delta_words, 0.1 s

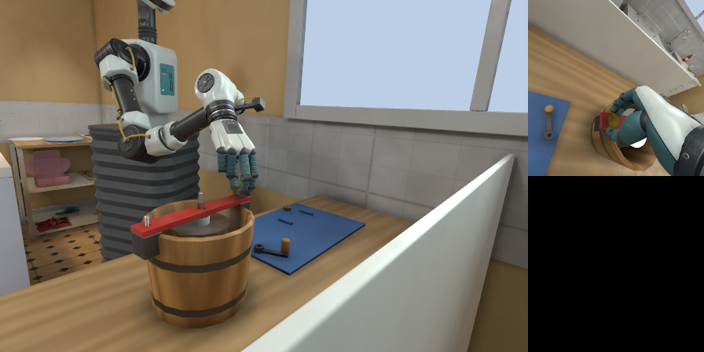R -45 163 584, -1 100 0, 50 0 -87, 30, tips 14 24 124, 24 69 126, 6 69 125, -10 41 60, -22 40 54. Base. Camera 366, 1 23 97, 100 -4 0

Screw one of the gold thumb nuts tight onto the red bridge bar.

R near 1 ccw 26 close 1t500500500i500500500m501500500r500500502l500500503 B500500500
